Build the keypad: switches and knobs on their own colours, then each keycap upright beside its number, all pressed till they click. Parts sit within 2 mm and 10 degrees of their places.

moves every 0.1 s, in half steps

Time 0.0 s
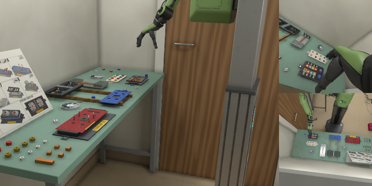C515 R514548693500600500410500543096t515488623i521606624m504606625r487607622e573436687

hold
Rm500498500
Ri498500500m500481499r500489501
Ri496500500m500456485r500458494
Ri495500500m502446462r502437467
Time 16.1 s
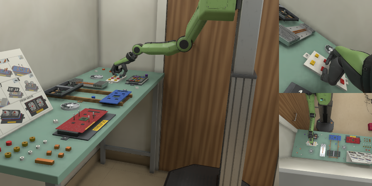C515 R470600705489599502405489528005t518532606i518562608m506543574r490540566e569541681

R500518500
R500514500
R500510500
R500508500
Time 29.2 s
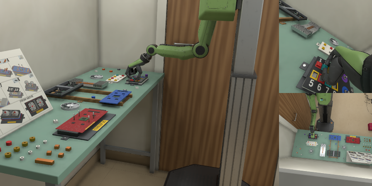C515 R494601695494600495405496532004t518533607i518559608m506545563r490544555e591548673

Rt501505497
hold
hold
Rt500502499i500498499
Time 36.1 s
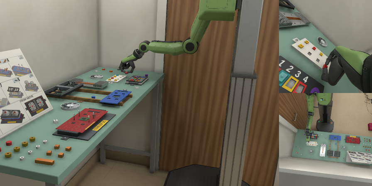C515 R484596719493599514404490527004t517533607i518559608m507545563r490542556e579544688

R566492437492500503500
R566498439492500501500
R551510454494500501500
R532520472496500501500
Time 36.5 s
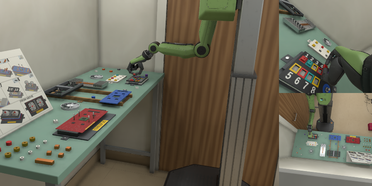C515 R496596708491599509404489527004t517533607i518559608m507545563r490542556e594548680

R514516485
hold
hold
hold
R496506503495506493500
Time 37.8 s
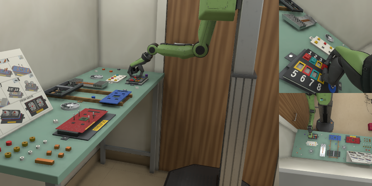C515 R497601707498600504405497532004t518533607i519559608m507545563r490542556e592548680

Rt500503499i500498499
Rt500499500i500499500
Rt500498500i500502500
hold
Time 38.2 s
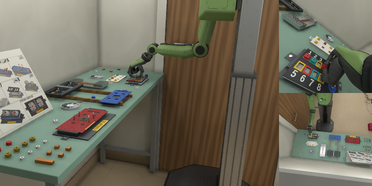C515 R497601707498600504405497532005t518532607i518559608m507545563r490542556e592548680

R500496500
R500484498
R508480497502498498500t500501500i500501500m500499503r500499502
R519484493503494493500m500499506r500499505
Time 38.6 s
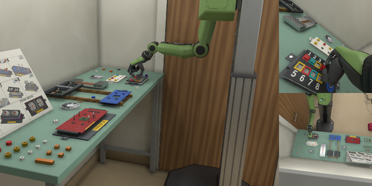C515 R499598706499600504405498530006t518531607i518561608m507544565r490541558e593548680

R519494493503494493500m500500506r500499505
R509508494m500500506r500499506
R504518497i499500500m500500505r500499505
R500520500
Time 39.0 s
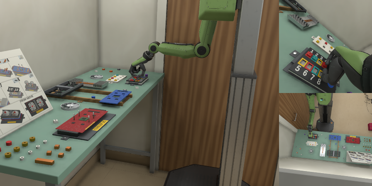C515 R500599706501600505404499528006t518532607i518561607m507544572r490540564e594548679

R502522500
R504526499
R506526499i499503504
Ri499504505
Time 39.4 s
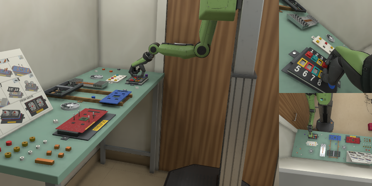C515 R500600706499600506404498528004t518532607i519559604m507544573r490540566e594548679

R508516497i498505507
R508506497i498506507
R506496499i498506507
R502488500
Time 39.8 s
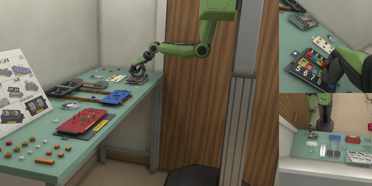C515 R501599705501600505404499528006t518532607i518562609m507544573r490540566e595548679

R500488502i499505504
R500492502i500502501
Ri501498498
Ri501496497m500500501
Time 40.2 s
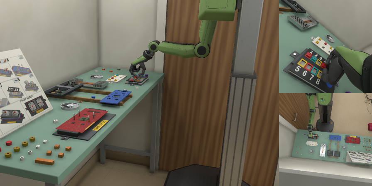C515 R501597706501600505404500528007t518532607i518564610m507544573r490540566e595548679

Ri500497497
R485498497498500500500
R462492493497500505500
R437490487495502507500
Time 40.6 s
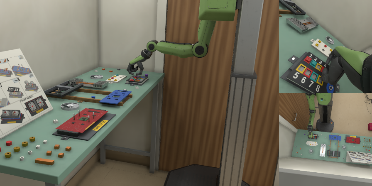C515 R497597705500600504404499529006t518532607i518562608m507544574r490540566e591548679

R413496479492502510500
R399502469490500512500
R398506463490500514500
R414510465492500512500
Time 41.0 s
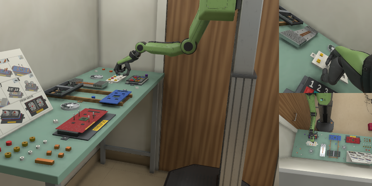C515 R474597698491599496405492529006t518532607i518562608m507544574r490540566e575544677

R440516472494500509500
R466516482
R486508490
R498502498500500502500
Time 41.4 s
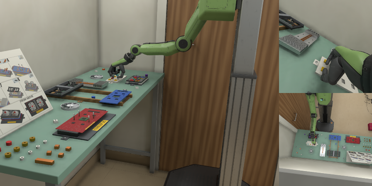C515 R467600694488599494405490529006t518532607i518562608m507544574r490540566e567541676

hold
hold
R500510500
R500518500
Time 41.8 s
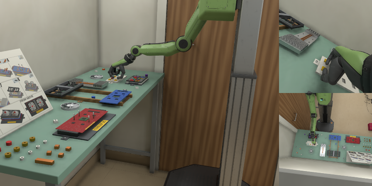C515 R467600695487599494405489529006t518532607i518562608m507544574r490540566e567541676

R500520500
R500516500502498500500
R500510500
R500506500
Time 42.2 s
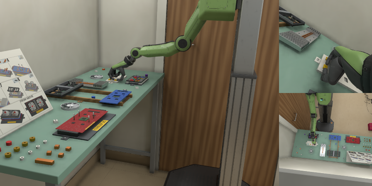C515 R467604695488599495405489528006t518532606i518562608m507544574r490540566e566540677

hold
hold
Rt500502501i501496500
Rt500503501i501495500
Ri501495500
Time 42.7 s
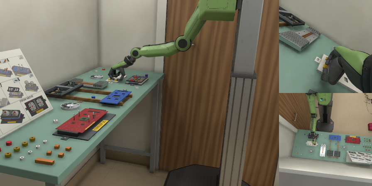C515 R467604695487599495405489529003t518533606i518560608m507544574r490540566e566540677

Rt500500499i500499499
Rt500502498i500496497m500500498r500500499
Rt500503498m500500497r500500497
Rm500500497
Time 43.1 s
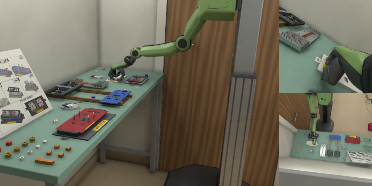C515 R467604695488599495405489529003t518533606i518560608m507544572r490540564e566540677

Rm500500497r500500497
Rm500500497r500500497
Ri501495497m500500497
Rm500500497r500500497
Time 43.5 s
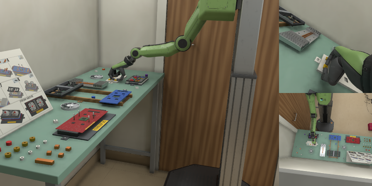C515 R467604695487599495405489529003t518533606i518560608m507544569r490540561e566540677

hold
R500500500m500500497r500501497
R500494500
R500486500m500500497
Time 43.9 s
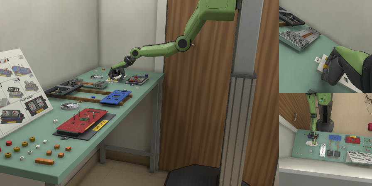C515 R467603695488599495405490529003t518533606i518560608m507544565r490541557e566540677

R504478497m500501498r500501499
R525476491
R550476487
R576480482500500502500r500502499
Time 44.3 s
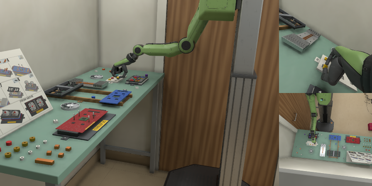C515 R472599693488599495405489528004t518533606i518560608m507545563r490542556e573544674

R596486479
R604492477
R598496478500500500500
R576506482
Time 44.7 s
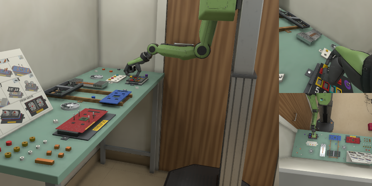C515 R491596689486599495405488529004t518533606i518560608m507545563r490544555e595549667

R551518489500500500500
R526514495
R506506499500500500500
hold
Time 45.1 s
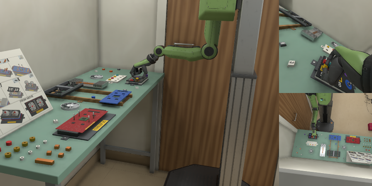C515 R501598687486599496405488529004t518533606i518560608m507545563r490544555e602549665

hold
R500506500
R500510500
R500510500
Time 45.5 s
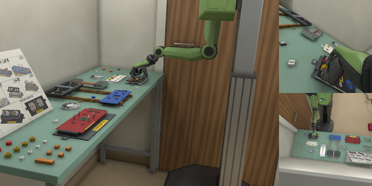C515 R501600687486599496405488529004t518533606i518560608m507545563r490544555e601549665

R500508500
R500506500
R500506500
hold
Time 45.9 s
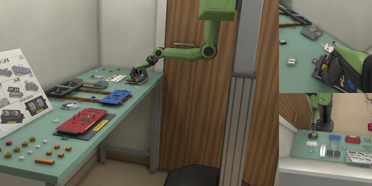C515 R500601687486599496405488529004t517533606i518560608m507545563r490544555e601549665

R500502500
hold
hold
Rt500502499i500498499
Rt499500500i500499500
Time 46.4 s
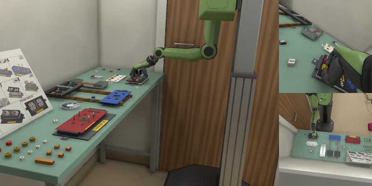C515 R500601687486599496405488529004t517533606i518560608m507545563r490544555e601549665

R500496500t500498500i500501500
R500486500
R504480499497500494500t500499500i500501500
R516484497494498481500i500501500m500499505r500498504
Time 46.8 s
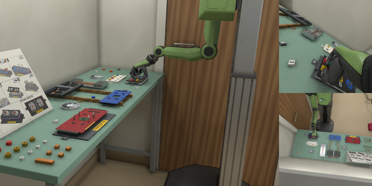C515 R501599687488599495405490529006t517531606i518561608m507545563r490544555e601549665

R517494495494498479500i500501500m500498507r500499505
R508506497m500499507r500499505
R502516500m499500506r500499505
R500520500r500499505
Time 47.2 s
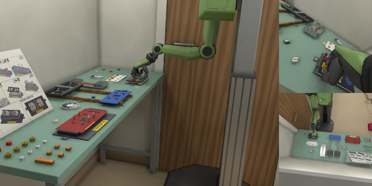C515 R503599686497600493404499529005t517532606i518561607m507543572r490542562e599549666

R502522500r500499504
R504526499m500500501r500499502
R506526499499498496500i499503504
hold
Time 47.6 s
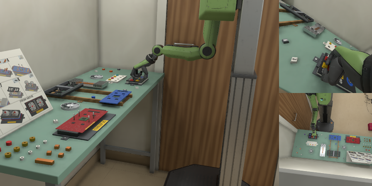C515 R503600686496600493404498529004t517532606i519559603m506543574r490540566e599549666

R508516497i498505507
R508504499i498506508
R508496499i498506508
R504488499i498506506
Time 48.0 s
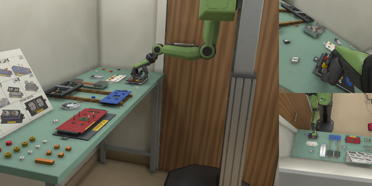C515 R503599686497600493404499528005t517532606i518561607m506543574r490540566e599549666

R502488500
hold
Ri500498497
R500498500i501496496
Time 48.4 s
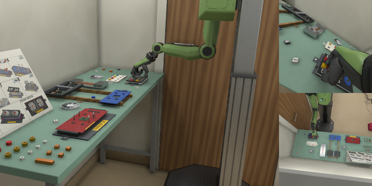C515 R504598686498600493404500528008t517532606i517565611m506543574r490540566e599549666

hold
R489498504
R471496507500500502500
R449498511501500504500
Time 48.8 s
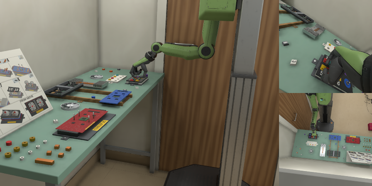C515 R502597687498600493404500528006t517532606i518563608m506543574r490540566e597549667

R428502515501500504500
R414504518501500504500
R410504520501500506500
R410504520501502506500
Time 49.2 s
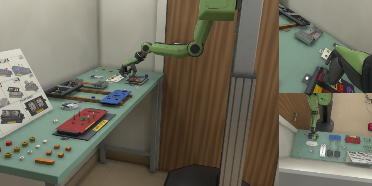C515 R483598691494600493404496528006t517532606i518563608m506543574r490540566e581546672

R411500522501502506500
R412498522501502508500
R414500521501500508500
R432504516501500506500
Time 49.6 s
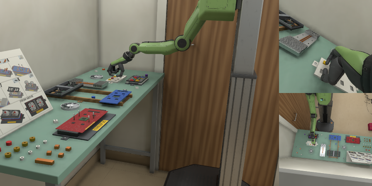C515 R464598695489599494405492529006t517532606i518563608m506543574r490540566e563539678

R455508512
R481512506500500502500
R494506503
hold
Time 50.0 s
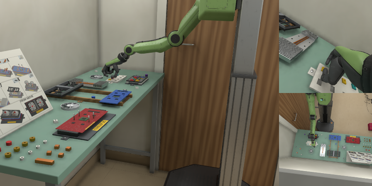C515 R457600697488599494405490529006t517532606i518563608m506543574r490540566e556534680

hold
hold
R500508500
R500516500
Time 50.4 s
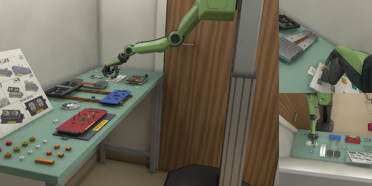C515 R457601697488599495405490529006t517532606i518563608m506543574r490540566e555534680

R500518502502500500500
R500516502
R502512500
R502506500
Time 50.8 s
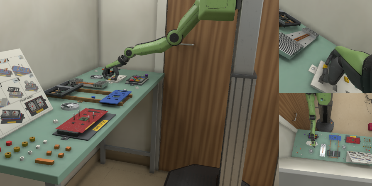C515 R457604698488599495405489529006t517532606i518563608m506543574r490540566e554533681

hold
Rt501502501i501495500
Rt501503501
Rt500503501i500494500
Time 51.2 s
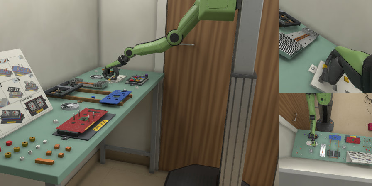C515 R457604698487599495405489529003t518533607i518560609m506543574r490540566e554533681

Rt500499500i500498499
Rt500502498i501496497m500500499r500500499
Rt500503497i501495496m500500497r500500497
Rm500500497
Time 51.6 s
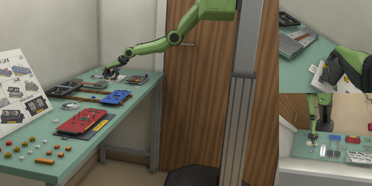C515 R458604698488599495405490529003t518533606i518560608m506543572r490540564e554533681

Rt500504498i501494497m500500497r500500497
Rm500500497r500500497
Rm500500497
Rm500500497r500500497
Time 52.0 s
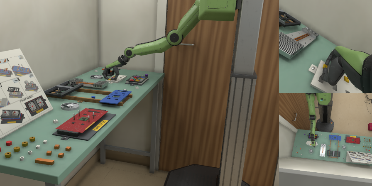C515 R458604698488599495405490529003t518533606i518560608m506543568r490540560e554533681

R500502498500500500500
R500498498m500500497r500501497
R500494500
R500486500
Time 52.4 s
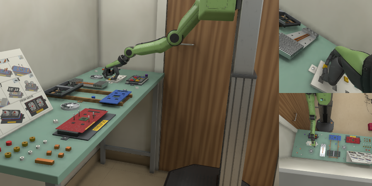C515 R458603698488599495405490529003t518533606i518559608m506543565r490541557e554533681

R502478500m500501498r500501499
R515476503
R532478508502500500500
R559486512504500499500
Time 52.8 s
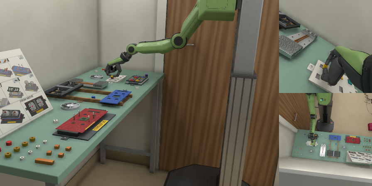C515 R461599698488599496405490529004t518533606i518559608m506544563r490542556e560537679

R579490512506502499500
R591492510506502499500
R593492508506500497500
R592494504506500497500
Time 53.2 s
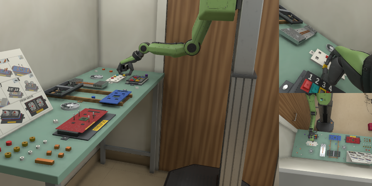C515 R482596701489599501405490529004t518533606i518559608m506544563r490542556e579546677

R588498503506500497500
R569506500506498499500
R542514498
R520512498
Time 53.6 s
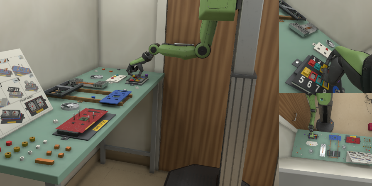C515 R496598701490599504405489528004t518533606i518559608m506544563r490542556e594549675

R504506499500500498500
hold
hold
R500506502497504494500
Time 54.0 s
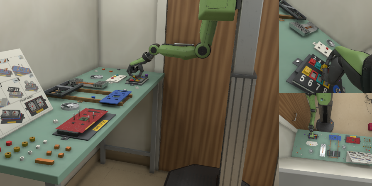C515 R496599701491600503405490528004t518533606i518559608m506544563r490542556e595549675

R499510504492506491500
R496508503495504493500
R498506500
R500506500
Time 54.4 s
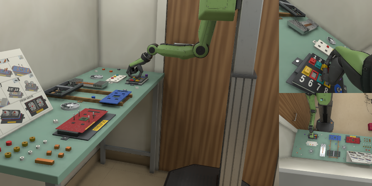C515 R496600701495600501405495531004t517533606i518559608m506544563r490542556e592548676

R500506500
hold
hold
hold
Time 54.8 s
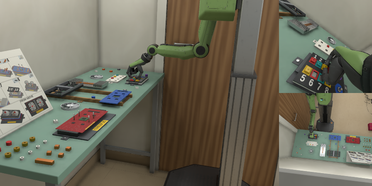C515 R496601701495600501405495531004t517533606i518559608m506544563r490542556e592548676

Rt500502499i500497499
Rt500499500i500499500
Rt500498500i500502500
hold
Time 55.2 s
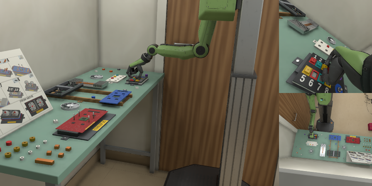C515 R496601701495600501405495531005t517531606i518560608m506544563r490542556e592548676

hold
Ri500502500m500500501
R500494500t500501500m500499505r500499505
R500484500m500498507r500498506
R508480499499498496500m500499507r500498506
